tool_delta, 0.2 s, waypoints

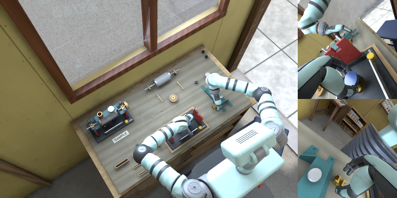R 391 1564 704, 0 100 0, 28 0 -96, 36, tips 13 15 104, 20 64 105, 5 64 105. L 202 1536 576, 0 100 0, -58 0 -82, 29, tips 12 -18 104, 21 -61 105, 5 -60 105. Base. Camera 1609, -2 90 44, 100 3 0

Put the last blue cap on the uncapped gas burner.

R499500500500500500501t500500500i500500500m500500500 L499502501500500500485t501487497i498506499m500506498 B500500500
